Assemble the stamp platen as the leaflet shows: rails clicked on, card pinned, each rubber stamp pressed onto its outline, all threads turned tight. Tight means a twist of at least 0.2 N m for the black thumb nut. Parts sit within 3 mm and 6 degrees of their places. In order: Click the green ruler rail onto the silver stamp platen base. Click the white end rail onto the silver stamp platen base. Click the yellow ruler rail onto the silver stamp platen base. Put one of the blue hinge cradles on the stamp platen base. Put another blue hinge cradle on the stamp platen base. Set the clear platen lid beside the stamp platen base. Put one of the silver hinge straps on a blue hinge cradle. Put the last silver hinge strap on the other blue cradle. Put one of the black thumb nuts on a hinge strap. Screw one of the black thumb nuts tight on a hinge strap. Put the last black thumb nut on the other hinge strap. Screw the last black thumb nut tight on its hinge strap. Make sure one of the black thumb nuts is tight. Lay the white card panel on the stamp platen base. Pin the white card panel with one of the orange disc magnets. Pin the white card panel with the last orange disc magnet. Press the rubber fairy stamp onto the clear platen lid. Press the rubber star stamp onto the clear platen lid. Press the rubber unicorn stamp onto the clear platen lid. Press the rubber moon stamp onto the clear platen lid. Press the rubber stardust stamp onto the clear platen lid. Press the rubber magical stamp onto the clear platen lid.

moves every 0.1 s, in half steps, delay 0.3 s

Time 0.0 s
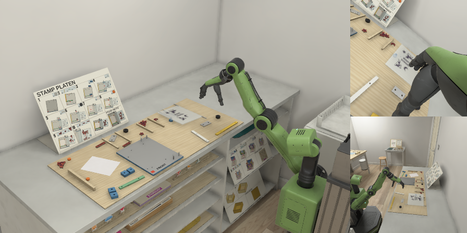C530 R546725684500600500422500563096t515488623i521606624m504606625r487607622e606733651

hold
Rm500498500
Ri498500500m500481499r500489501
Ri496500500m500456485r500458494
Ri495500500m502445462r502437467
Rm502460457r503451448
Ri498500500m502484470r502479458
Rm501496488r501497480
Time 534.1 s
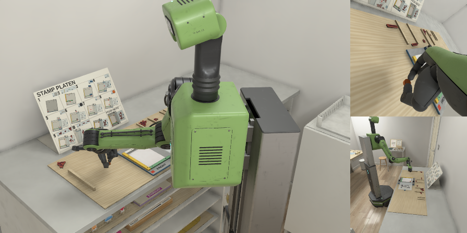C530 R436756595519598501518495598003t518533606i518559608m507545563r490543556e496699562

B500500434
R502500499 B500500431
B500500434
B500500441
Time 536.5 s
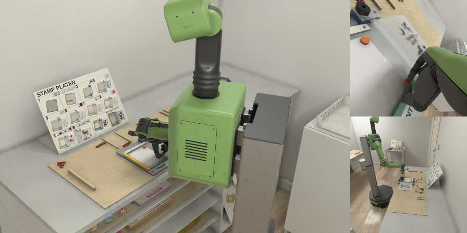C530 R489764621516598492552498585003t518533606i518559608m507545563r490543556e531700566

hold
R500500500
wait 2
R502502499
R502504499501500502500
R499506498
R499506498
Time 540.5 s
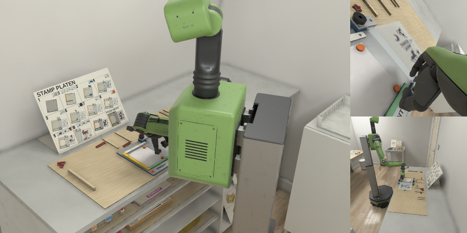C530 R489754622521598493552496586023t516520607i516574608m507543574r490540566e531698569

R461444590504494507500
R465438591504494507500
R470436587504492507500
R477434583505492509500
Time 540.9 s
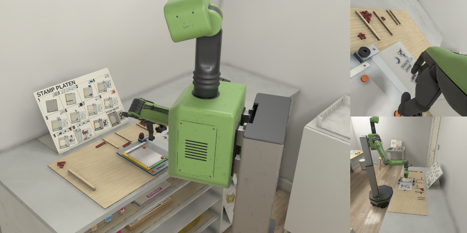C530 R480743639517598495548496587028t516517607i516577608m507543574r490540566e521691576

R484436577503494510500
R490444563502496508500
R496458545
R500476523503498503500
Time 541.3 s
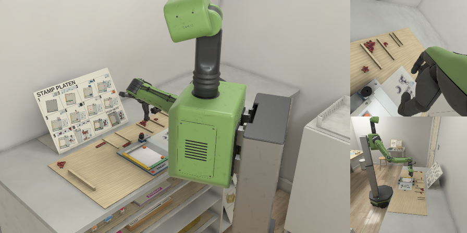C530 R475730658512599498544497590028t516517607i516577608m507543574r490540566e512681583

hold
R500500500500500500500
hold
hold
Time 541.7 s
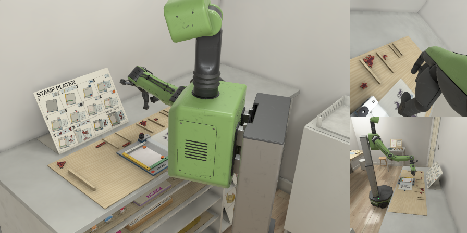C530 R475724664509600499543497590028t516517607i516577608m507543574r490540566e509676586

hold
B500500507
B500500520
R498498499 B500500536
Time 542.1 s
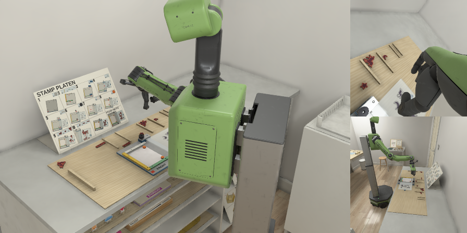C530 R474724664509600498543498590028t516517607i516577608m507543574r490540566e509676586

R495498497 B500500548
R495500495 B500500559
B500500567
B500500572
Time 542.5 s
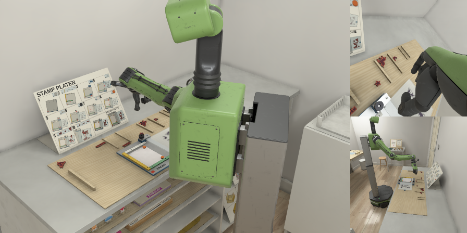C530 R456724658509600499534498594028t516517607i516577608m507543574r490540566e498676583

B500500572
B500500571
B500500567
B500500560
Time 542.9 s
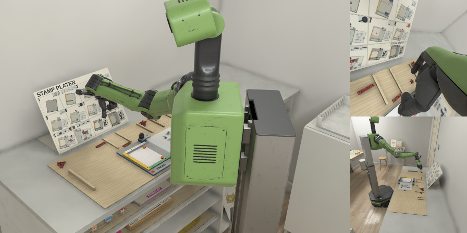C530 R418724638509600501514498599028t516517607i516577608m507543574r490540566e475676574

B500500550
B500500538
R501498502 B500500524
R501500504
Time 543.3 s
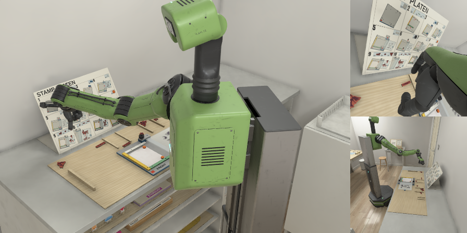C530 R389724614509600503496498600028t516517607i516577608m507543574r490540566e456676562

R501500504
hold
hold
hold
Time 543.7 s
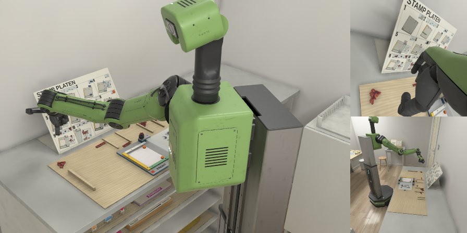C530 R383724609509600503491498600028t516517607i516577608m507543574r490540566e453676559

hold
R500502500
R500512500e500512500
R500526500e500528500
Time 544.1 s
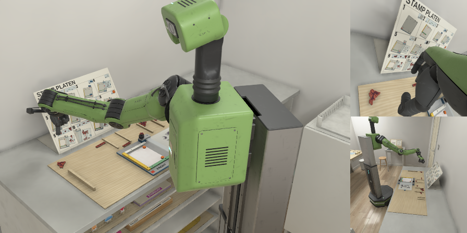C530 R383724609509600503491498600028t516517607i516577608m507543574r490540566e453676559

R500540500e500540500
R500548500e500544500
R500554500e501546498
R499552498e499546498
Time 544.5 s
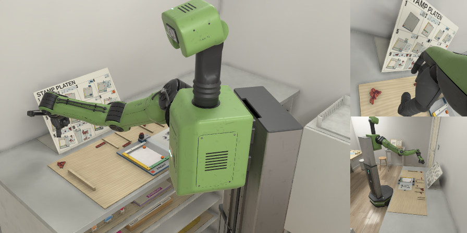C530 R383729609509600503491498600028t516517607i516577608m507543574r490540566e453681559

R499544498e500544500
R499542498e500544500
R500544500e500544500
R500544500e500544500
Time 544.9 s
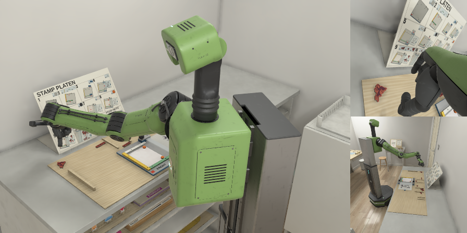C530 R383740609508600503491498600028t516517607i516577608m507543574r490540566e453692559

R498542501e500542500
R498542501e500542500
R500540500e500542500
R499532498e501540502
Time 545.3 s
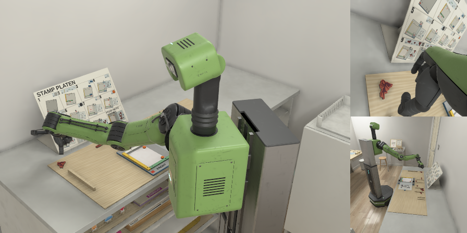C530 R383750609508600503491498600028t516517607i516577608m507543574r490540566e453701559

R499520498e501528502
R500506500
hold
R502500499
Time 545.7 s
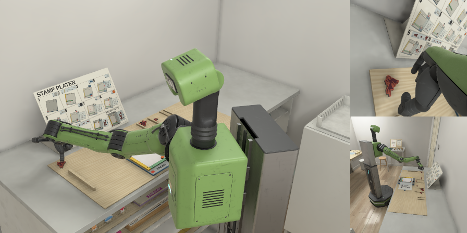C530 R383757609509600503491498600028t516517607i516577608m507543574r490540566e453710559

hold
hold
R494518500499498502500
R485536500498496507500
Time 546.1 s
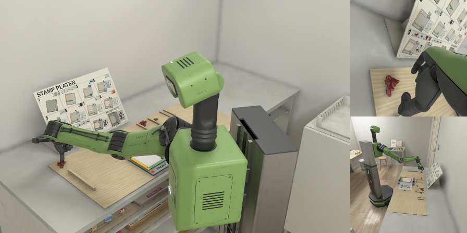C530 R383757609509600503491498600028t516517607i516577608m507543574r490540566e453710559

R481542499496496507500
R483540499496496507500
R490534501498496507500
R498528501499498504500
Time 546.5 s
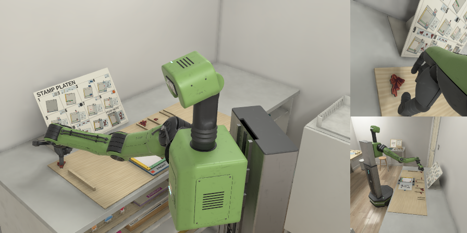C530 R381763609505600501489499599028t516517607i516577608m507543574r490540566e451710557

R502520499
R499512498501500502500
R500506500
hold
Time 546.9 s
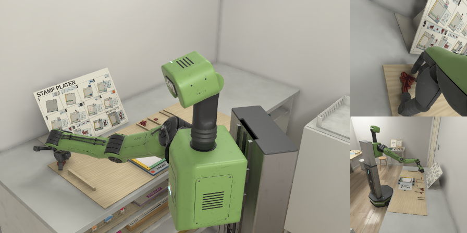C530 R380769609502600500488500599028t516517607i516577608m507543574r490540566e450711556

hold
Rt501505500i501495500
R500502500
Ri500495500
Rt500499500i500499500
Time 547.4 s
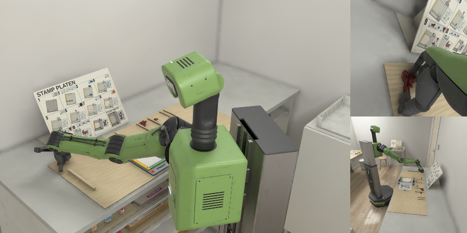C530 R379770609501600500488500599027t516517607i516577607m507543574r490540566e451711556

Rt499501499i500498499m500500499
Rt500504499i501495499m500500497r500500497
Rt500505499
Ri501495499m500500497r500500497
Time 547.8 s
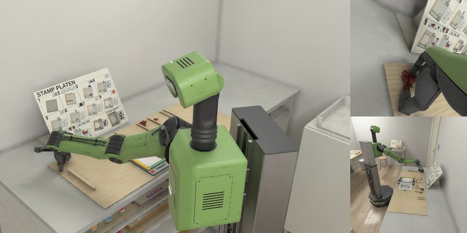C530 R379770609501600500488500599024t517519607i516574607m507543574r490540566e451711556

Rt500505499m500500497r500500497
Rt500503499i500496499m500500497
Rt500502500i500498500m500500497r500500497
Rr500501498
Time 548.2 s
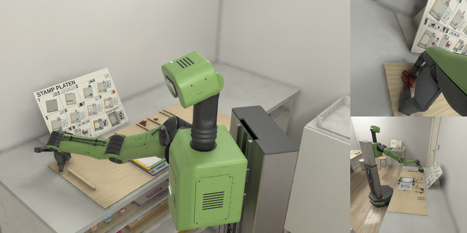C530 R380770609501600500488500599023t516520606i517573607m507543571r490540562e451711556

Rm500501499r500501499
hold
Rt501502499r500500501
Rt501503499i500497499
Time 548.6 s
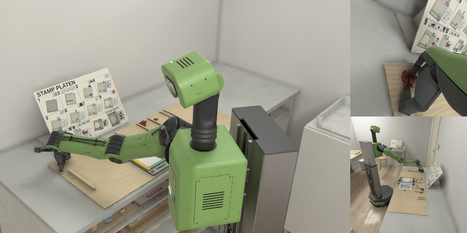C530 R379770609501600500488500599024t516520607i517574607m507544567r490541559e451711556

Rm500500499r500501500
Rt500502500i500498500
hold
Rm500500501r500499500
Rt500502499
Rt500503499i500497499m499500500
Rt500504499i501496499m500500498r500501499
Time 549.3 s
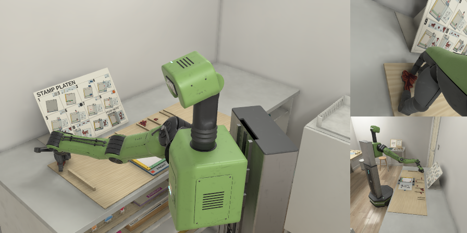C530 R379770609501600500488500599024t517520606i516574607m506544567r490541559e451711556

R500492500t500503499r500501498e500490500
R500476500t500502500i500498500m500500499r500501499e500474500
R500458500m500500501r500500501e500462500
R502446499m500500502e501456502
R501446498t500502499r500499502e501456502
R499454498e500456500
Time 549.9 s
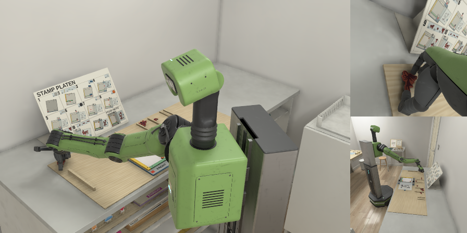C530 R379767609501600500488500599024t517520607i517573607m506544565r490542558e451707556

R500458500e500456500
R500456500e500456500
R500456500e500456500
R502468499e499458498
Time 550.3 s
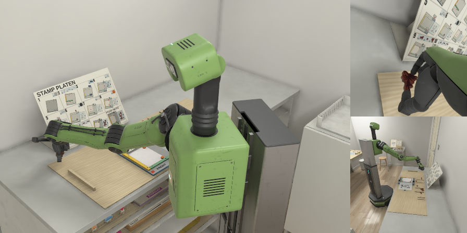C530 R379756609501600501488500599024t517520606i516574608m506544567r490541560e451697556

R502486499e499476498
hold
hold
R498498501
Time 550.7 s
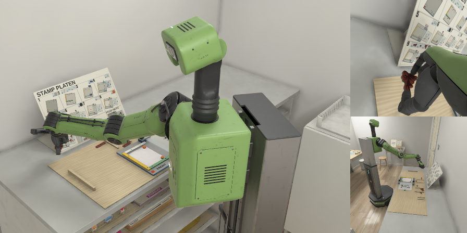C530 R380748609501600500488500599024t517520606i516574608m506544567r490541560e451689556

hold
R499498498
R497502482502492501500
R493510460506482500500
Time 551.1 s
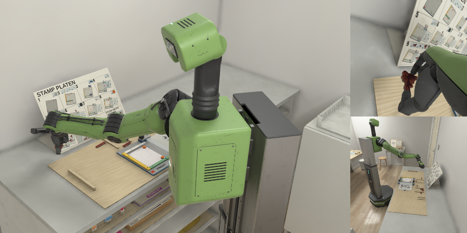C530 R380748609501600500488500599024t517520606i516574608m506544567r490541560e451689556

R496516435508474498500
R506520415508468498500
R516524402506466498500i501497499
R527524397504466499500
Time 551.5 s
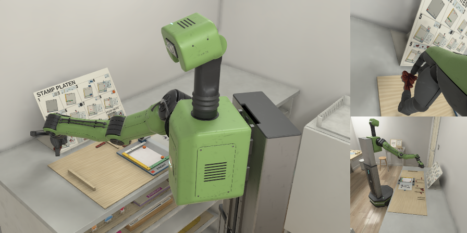C530 R379749603501600503479497598024t517520606i516574608m506544567r490541560e456695555

R537524394501468498500t500503500i501496499m500500499r500501499
R544522396499470498500m500500498r500501498
R549516401498472499500t500504499i500495499m500500497r500501497
R556512402495472497500t500505499
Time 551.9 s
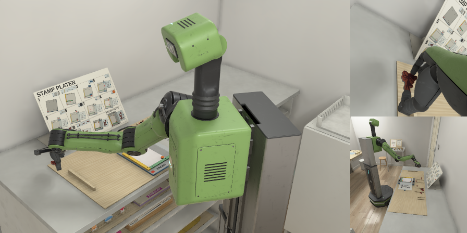C530 R383754582501600508455493589023t517520606i517573607m506544567r490541560e471706555

R562508408495474497500m500501498r500501498
R562506416495478497500t500506498i501494498
R553504429493482498500
R541500447496486499500
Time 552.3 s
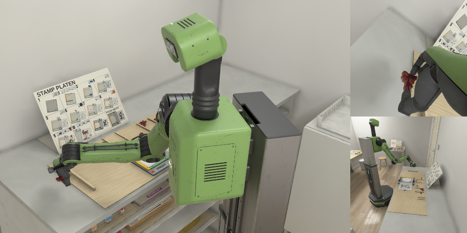C530 R395757562500600507437494578023t516520607i517573607m506544564r490543557e485711555

R524500468t500505499m500500499
R508502485498498499500i501495499
Rt500503499i500497499m500499501
Rm500499503r500499502
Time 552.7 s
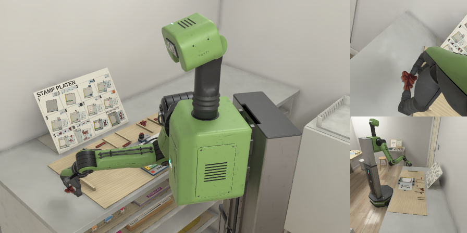C530 R406757549500600504428497569024t516520606i517573607m506545563r490543556e494713555

Rm500499503r500499503
Rm500500503r500499503
B499500501
B496500505
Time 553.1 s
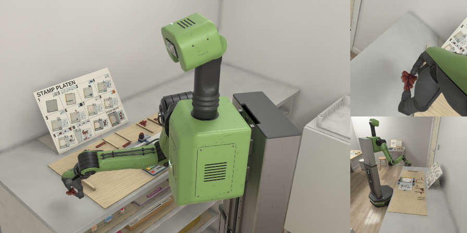C530 R406757548501600504428498569023t516520606i516573608m506544565r490543557e494713555

B490500511
B484500518
B478500525
B472499531
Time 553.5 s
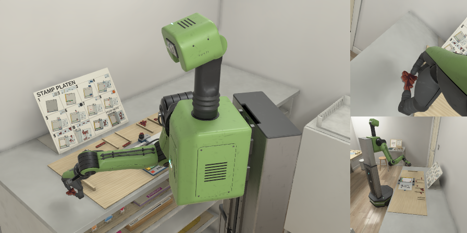C530 R406757546501600504427498568023t516520606i516573608m506544567r490542559e495713554

R500498500 B466499537
B461499542
B456498547
R502498499 B451498553
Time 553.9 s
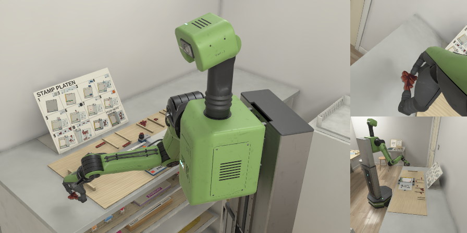C530 R410757539500600504422498563023t516520606i516573608m506544567r490542559e498713554

B447497557
B443497561
R500500500 B439496565
B436496569
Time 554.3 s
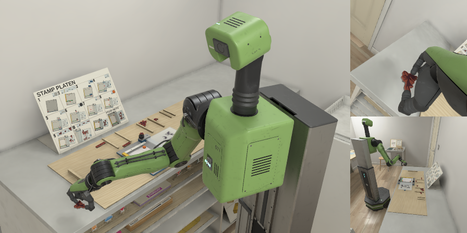C530 R420757526500600504414498551023t516520606i516573608m506544567r490542559e505713554

B434495572
R500500500 B431495574
B429495575
B427495576
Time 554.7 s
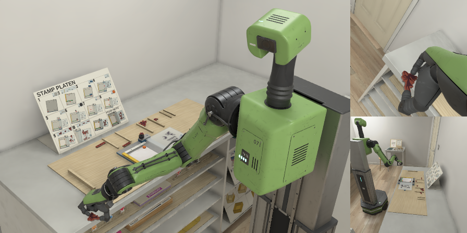C530 R437757511499600504405498532023t516520606i516573608m506544567r490542559e514713555

B427494578
B427494579
B427494577
B427495576
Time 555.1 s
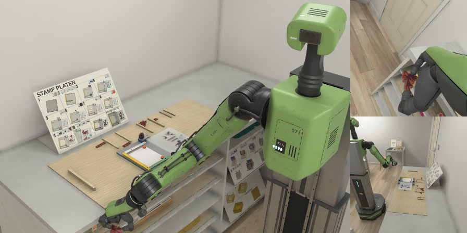C530 R459757499498600503400498509023t516520606i516573608m506544567r490542559e524714559

B428495575
B430495575
B432495574
B435495570
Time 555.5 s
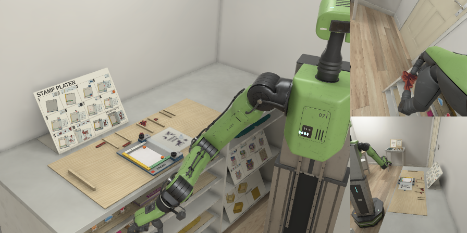C530 R484757491498600503401498485023t516520606i516573608m506544567r490542559e533713566

B438495566
B441496561
B444496557
B449496554
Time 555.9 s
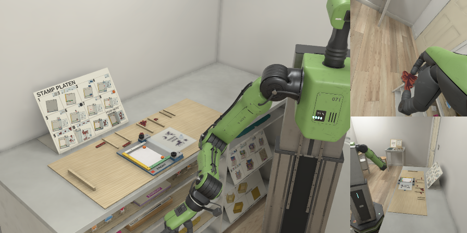C530 R508757490497600502407498463023t516520606i516573608m506544567r490542559e539713573

B454497549
B459497542
B464498536
R500502500 B469498530
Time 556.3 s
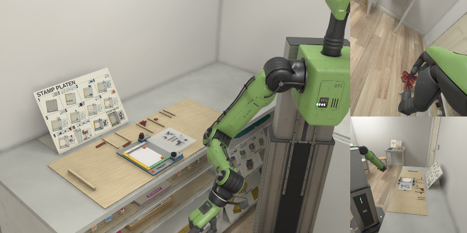C530 R528757493497600501415498447023t516520606i516573608m506544567r490542559e543713580

B475498523
B480499517
R498502499 B486499510
B493499505
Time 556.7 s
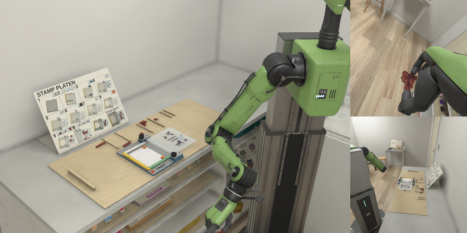C530 R540757496497600501422498438023t516520606i516573608m506544567r490542559e544713584

R500500500
hold
hold
hold
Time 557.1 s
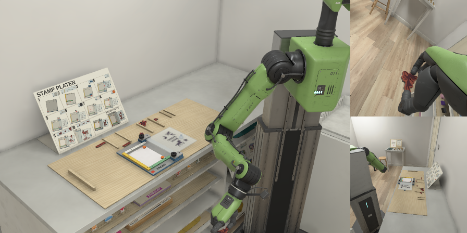C530 R542757499496600501423498436023t516520606i516573608m506544567r490542559e544713587

hold
hold
hold
hold
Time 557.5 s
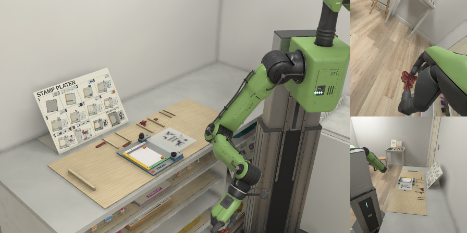C530 R542757499496600501424498436023t516520606i516573608m506544567r490542559e544713587

hold
hold
B500500499
B500500494
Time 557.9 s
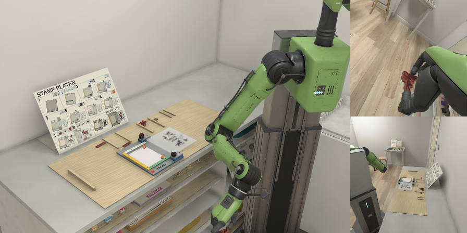C530 R542757498496600501424498435023t516520606i516573608m506544567r490542559e544713586

B500500486
B500500477
B500500469
R499500502 B500500461
B500500454
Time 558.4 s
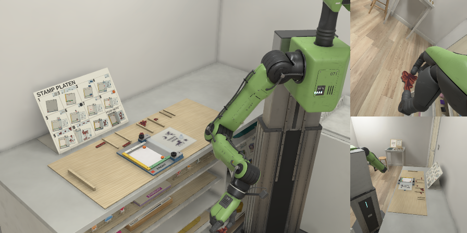C530 R539757501496600501422498437023t516520606i516573608m506544567r490542559e543713590

B500500448
B499500442
B499500436
B500500430
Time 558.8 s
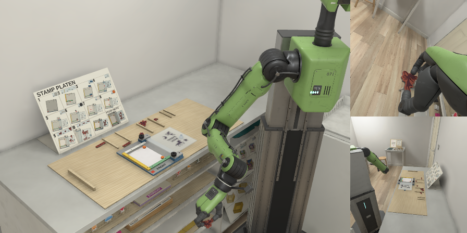C530 R526757513497600502415498448023t516520606i516573608m506544567r490542559e541713602

R499500502 B500500427
R498500501500500500500 B499500424
B499500421
R501498502 B499500418
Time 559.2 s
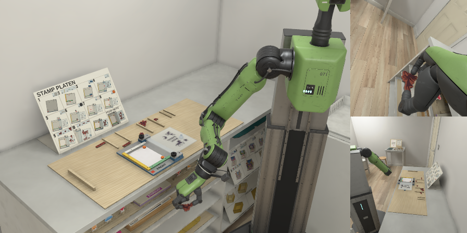C530 R508757537497600502406498466023t516520606i516573608m506544567r490542559e541713621

B499500417
B499500416
B499500417
B499500419
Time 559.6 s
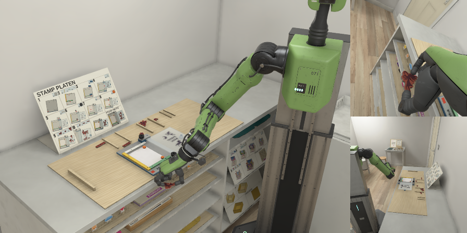C530 R493757569497600503401498489023t516520606i516573608m506544567r490542559e545713644

B499499421
B499499424
B499499428
B499499432
